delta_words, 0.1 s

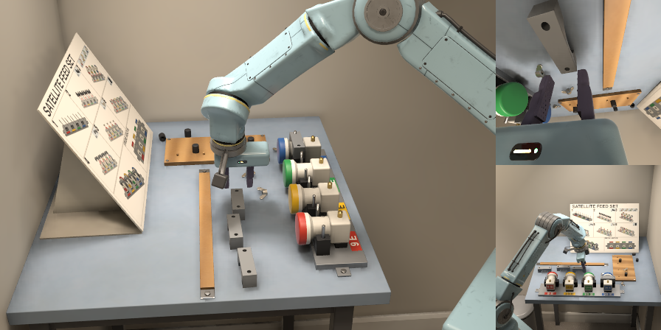R -41 641 1061, -1 98 20, -100 0 -7, 35. Base. Camera 692, 0 49 87, 100 1 0

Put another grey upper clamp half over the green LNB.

R down 14 away 3 B500500500
